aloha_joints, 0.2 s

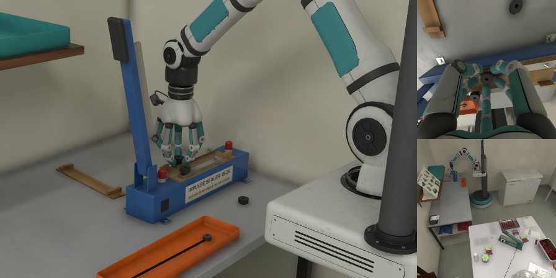R joints 5 32 100 0 48 147, 608 -45 899, 0 0 -100, -88 -48 0, 35, tips 0 -26 146, 25 -8 146, 15 21 146, -15 20 146, -24 -8 147. Torso joints 650. Base. Camera -454 1107 1498, 61 -72 -33, -75 -66 5
[0.081, 0.566, 1.740, -0.004, 0.836, 2.564, 0.22, 0.000, -0.026, 0.146, 0.025, -0.008, 0.146, 0.015, 0.021, 0.146, -0.015, 0.020, 0.146, -0.024, -0.008, 0.147, 0.650, 0.000, 0.000, 0.000]

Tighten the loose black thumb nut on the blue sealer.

[0.085, 0.565, 1.740, 0.006, 0.837, 2.092, 0.22, 0.000, -0.026, 0.146, 0.025, -0.008, 0.146, 0.015, 0.021, 0.146, -0.015, 0.021, 0.146, -0.025, -0.008, 0.147, 0.650, 0.000, 0.000, 0.000]
